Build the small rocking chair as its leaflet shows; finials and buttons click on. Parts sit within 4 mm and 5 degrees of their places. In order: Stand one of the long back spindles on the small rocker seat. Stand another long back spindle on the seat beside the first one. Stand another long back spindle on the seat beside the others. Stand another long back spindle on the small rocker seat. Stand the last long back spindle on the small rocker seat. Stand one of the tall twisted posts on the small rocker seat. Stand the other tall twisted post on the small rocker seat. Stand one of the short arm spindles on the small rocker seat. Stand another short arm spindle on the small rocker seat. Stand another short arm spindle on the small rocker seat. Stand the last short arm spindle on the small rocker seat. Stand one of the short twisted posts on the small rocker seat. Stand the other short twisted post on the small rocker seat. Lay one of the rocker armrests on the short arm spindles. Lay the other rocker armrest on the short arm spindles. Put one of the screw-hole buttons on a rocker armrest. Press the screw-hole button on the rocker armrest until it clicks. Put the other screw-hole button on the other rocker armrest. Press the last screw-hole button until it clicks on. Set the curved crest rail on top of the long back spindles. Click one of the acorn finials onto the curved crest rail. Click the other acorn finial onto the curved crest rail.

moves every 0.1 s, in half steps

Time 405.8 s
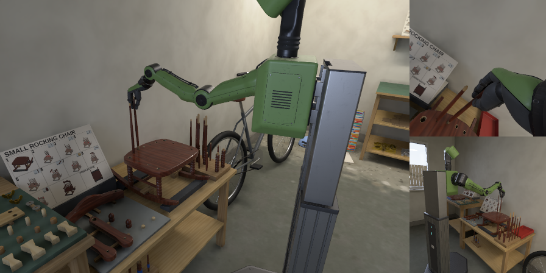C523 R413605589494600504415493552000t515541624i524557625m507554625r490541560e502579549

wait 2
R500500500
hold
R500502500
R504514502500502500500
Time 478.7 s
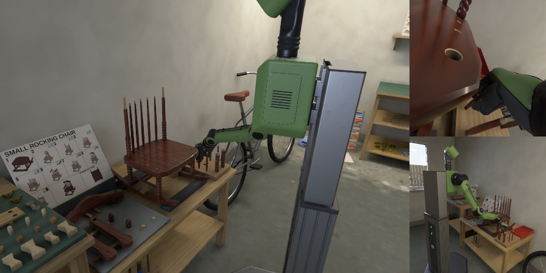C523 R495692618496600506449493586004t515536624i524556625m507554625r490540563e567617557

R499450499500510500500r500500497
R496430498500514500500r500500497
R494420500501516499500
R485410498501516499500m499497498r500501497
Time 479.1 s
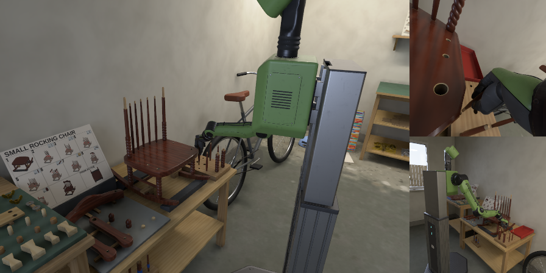C523 R495678618497600507458493590004t515536624i524556625m507554625r490540560e571615559

R476402498501516499500
R468400497501512499500
R463400496501508499500r500501499
R458404490
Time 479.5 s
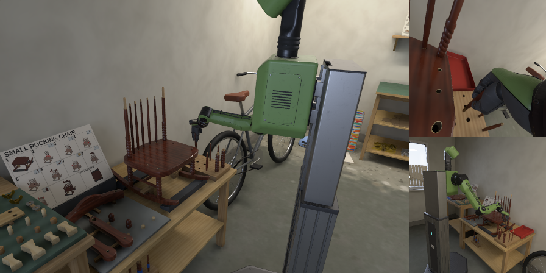C523 R490659617498600508466492594003t515536624i524556626m506553624r490541557e568612563

R452408484501498499500
R444416473500490497500
R436426461499484499500
R431440447499478501500
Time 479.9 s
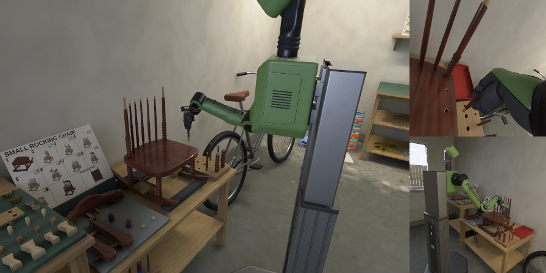C523 R479640613499600508462492592003t515537624i524556626m506553624r490542557e557611564

R429454438499472501500
R427464431497468500500
R428472428497466500500
R426478424499464501500t500506498i499495498m500499500r500501500
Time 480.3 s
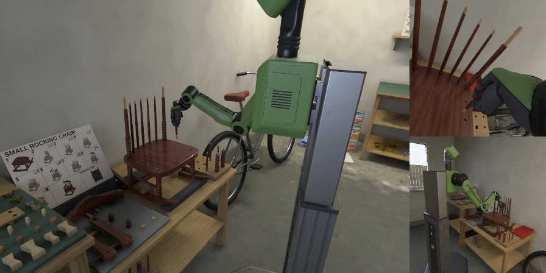C523 R464631600497600506444493582003t515537624i524556626m506553624r490542557e544612557

R426484424499464501500
R426486421499464501500
R426488421500464500500
R426494421500466500500
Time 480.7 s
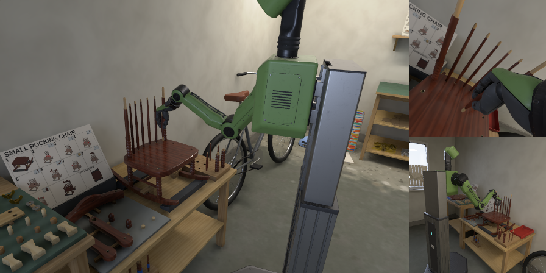C523 R448627583495600504424493564003t514537624i524556625m506554625r490543557e532612546

R428500420499466501500
R426508421499468501500
R428518425500470500500
R433536437500474500500
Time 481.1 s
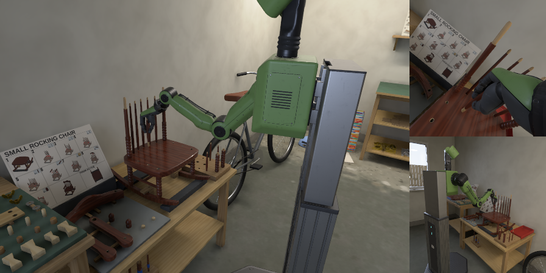C523 R430628565495600503409494541003t514537624i524556625m506554625r490543557e521609536

R441550448500480503500
R459552467500488503500
R478544485500494500500
R492524497
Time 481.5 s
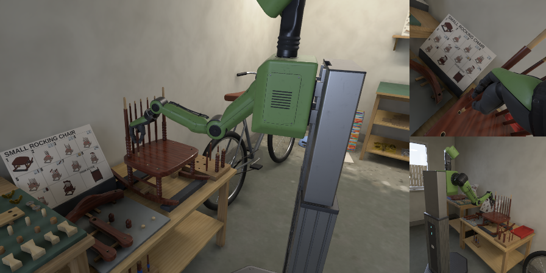C523 R421639558494600502405494531003t514537624i524556625m506554625r490543557e516606531

R499508499
hold
hold
R501514501
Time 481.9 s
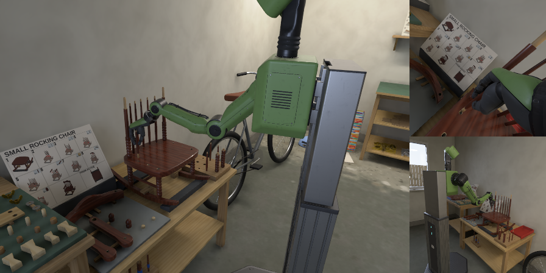C523 R421640557494600502405494531003t514537624i524556625m506554625r490543557e516606531

R501526504
R501522504
hold
hold
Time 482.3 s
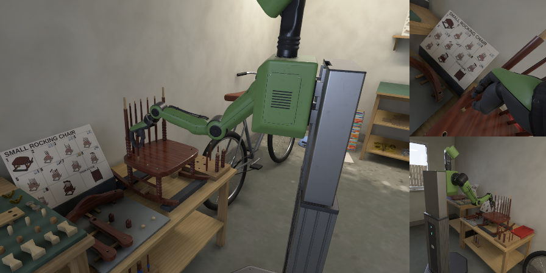C523 R421643558494600502405494531003t514537624i524556625m506554625r490543557e517607531

hold
R500502500
R500504500
R500510500
R500512500
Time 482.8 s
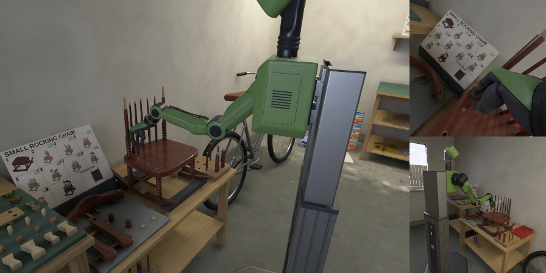C523 R421644558494600502405494531003t514537624i524556625m506554625r490543557e517607531

hold
R500502500
hold
hold
R500514500
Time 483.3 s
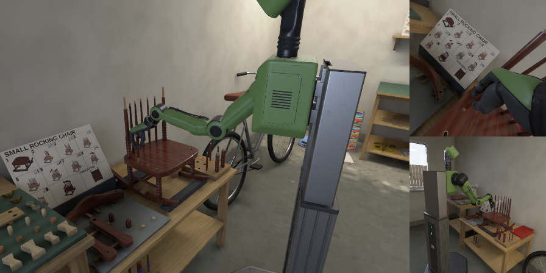C523 R421646558494600502405494531003t514537624i524556625m506554625r490543557e517607531

R500528500
R501528499t502506498i499495498
R501518499
hold
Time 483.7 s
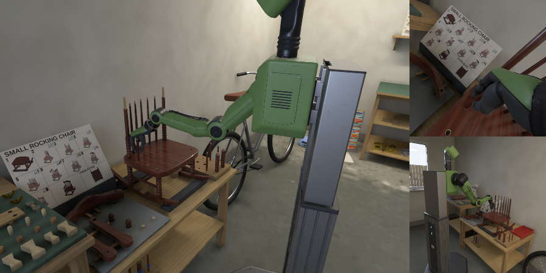C523 R421650558494600502405494531003t515537624i524556625m506553625r490543557e517608531

R500502500
hold
hold
Rt501503499i499497499
Rt500499500i500499500m500499500
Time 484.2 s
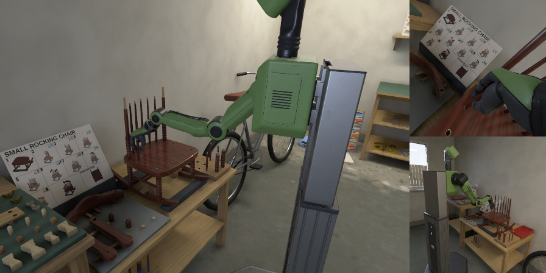C523 R421651558494600502405494531003t515536624i524556625m506553625r490543557e517608531

Rt500499500i500502500m500502500
Rt500498500i500503500m500504500
Rt500497500i500504500m500505500
Rt500492500i500509500m500511500r500499502
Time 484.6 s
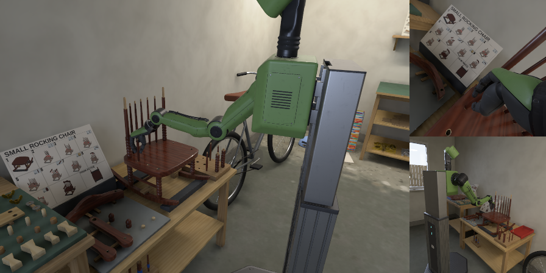C523 R421651558494600502405494531010t514533624i524559625m506557625r490543557e517608531

Rm500510500r500499505
Ri500506500r500498506
Rr500498506
Rr500499504
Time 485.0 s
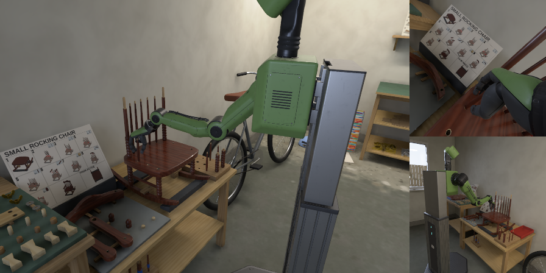C523 R421651558494600502405494531024t514527624i524567625m506566625r490541563e517608531

hold
Rr500500501
Rr500500501
Rm501501500
hold
R500484500
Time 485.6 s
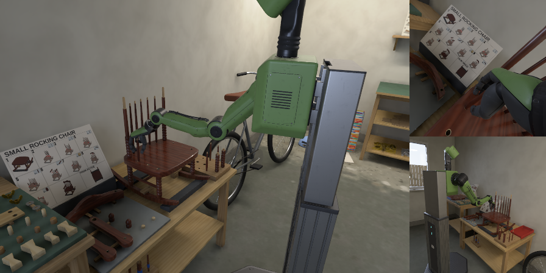C523 R421651558494600502405494531025t514527624i524567625m506567625r490540566e517608531

R500456500500502503500
R500428500t501498500i500502500m500502500
R501412499
R515412505500504500500
